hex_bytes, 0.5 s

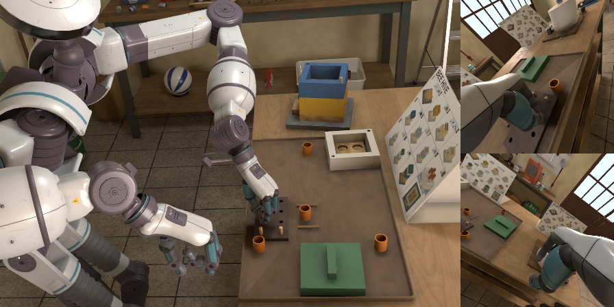R -149 773 732, -1 100 0, 100 1 -9, 21, tips 21 29 153, 23 86 155, 9 55 93. L -14 1012 1137, 0 100 0, -73 0 68, 0, tips 21 -47 153, 24 -71 155, 9 -54 84. Base. Camera 1054, -6 57 82, 99 10 0

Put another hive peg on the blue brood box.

800800800800800800D3B8008008008008008008008008007308686678028017C7FEC8008008008008008008017F37D6800800800
